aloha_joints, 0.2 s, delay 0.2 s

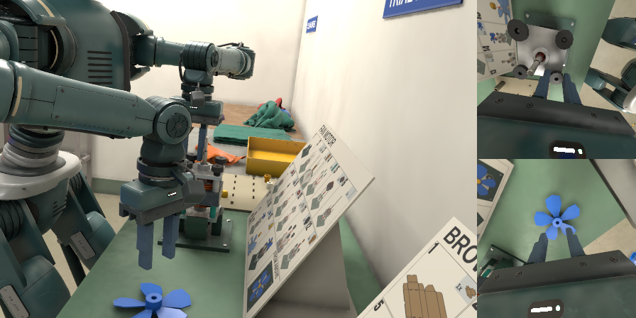R joints 89 76 -103 126 -99 78 -100, 346 -305 97, 1 1 -100, -48 -88 -1, 36. L joints 88 18 -87 120 -90 93 -167, 312 9 173, 0 -1 -100, -100 -2 0, 25. Torso joints 379. Base. Camera 520 -864 421, -11 96 -27, 98 15 11
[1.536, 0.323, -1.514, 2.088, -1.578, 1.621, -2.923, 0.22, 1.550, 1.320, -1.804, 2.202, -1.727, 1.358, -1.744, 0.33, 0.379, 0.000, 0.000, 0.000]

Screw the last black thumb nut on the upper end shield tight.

[1.541, 0.319, -1.519, 2.095, -1.578, 1.629, -2.908, 0.36, 1.550, 1.320, -1.804, 2.203, -1.727, 1.358, -1.744, 0.33, 0.379, 0.000, 0.000, 0.000]
